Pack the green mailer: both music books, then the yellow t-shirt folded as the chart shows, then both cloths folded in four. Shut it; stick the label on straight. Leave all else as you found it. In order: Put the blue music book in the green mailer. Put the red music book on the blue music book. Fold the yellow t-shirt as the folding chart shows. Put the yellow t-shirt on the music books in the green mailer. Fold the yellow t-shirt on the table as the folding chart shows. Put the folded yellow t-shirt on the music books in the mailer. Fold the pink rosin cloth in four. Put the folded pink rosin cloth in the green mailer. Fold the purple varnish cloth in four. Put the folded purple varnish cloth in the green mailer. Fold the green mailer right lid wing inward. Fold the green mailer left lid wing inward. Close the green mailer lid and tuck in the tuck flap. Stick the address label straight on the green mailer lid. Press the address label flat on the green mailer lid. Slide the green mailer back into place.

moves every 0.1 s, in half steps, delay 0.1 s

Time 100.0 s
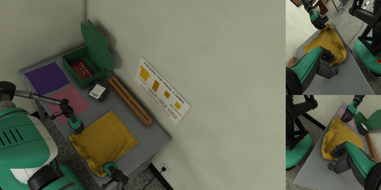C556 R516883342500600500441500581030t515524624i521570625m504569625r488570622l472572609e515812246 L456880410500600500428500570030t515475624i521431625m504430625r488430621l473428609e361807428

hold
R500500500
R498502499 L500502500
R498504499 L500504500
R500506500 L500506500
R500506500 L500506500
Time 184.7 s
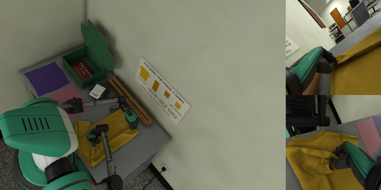C556 R491882392533594490410534527000t516545622i520559625m504554624r487553622l473555609e521830313 L555881424529589465444545569000t513451621i523448625m503445625r487452622l472450610e456830428

hold
hold
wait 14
Rt503524487i500483493 Lt506480489i496516492
Rt502515493i500487496m500497499r500501500l500501500 L499500502t504489495i497510496m501507497r500497500l500497500
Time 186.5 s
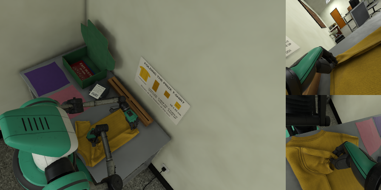C556 R491882391533594490410534528000t516545622i520558625m504554624r487553622l473555609e521830313 L555881424528589465444545569000t513451621i524448625m503445626r487452622l472450610e456830428

Rt500501500i501494499m500500501r500504500l500504500 Lt502503501i497501499m501501499r500493500l500494500
Rt499492502i501498500m500502501r500505500l500505500 Lt501512503i496496500m501498499r501493500l500492500
Rt499492502m500502501 Lt502513504i498496500r500494500
Rt499492502i500499500m500502501 Lt503512503i498497500l500496500
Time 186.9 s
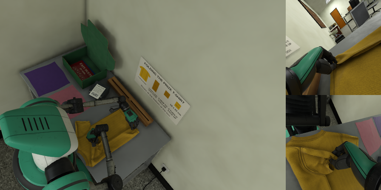C556 R491882391533594490410534528002t515539624i521557625m504556625r487557622l473559609e521830313 L555881424528589465444545569001t515460623i521445625m504443625r488445622l473443610e456830428

R497500501t500494501i500502500m500504500r500503500l500503500 Lt501507501i499496500m500497500r500496500l500496500
Rt500497500m500503500 L497498501t500503500i500497500
R497500501t500498500i500504500m500504500r500503500l500503500 Lt499502500i500496500m500496501r500495500l500496500
R497498501t500498500i500504500r500503500l500503500 L496500503t499502500l500496500
